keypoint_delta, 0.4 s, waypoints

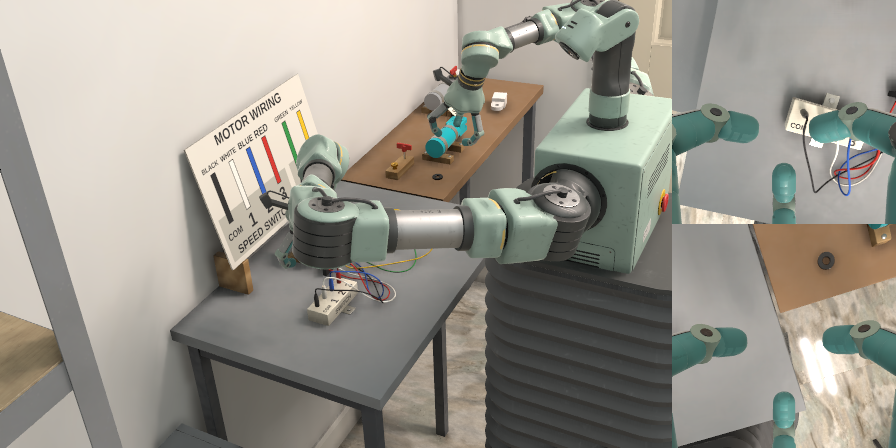R 202 886 1833, -23 94 25, 96 17 24, 60, tips 0 -37 139, 33 19 140, -33 19 139. L -148 909 1371, -27 96 11, -26 -19 95, 39, tips 0 28 133, 24 -14 133, -24 -14 133. Base. Camera 1076, -5 52 85, 100 9 0

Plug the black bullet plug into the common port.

R499501500505500501497498499t500500500i500500500m500500500 L505483394484495509492499477t500508505i508496506m492495506 B500500500
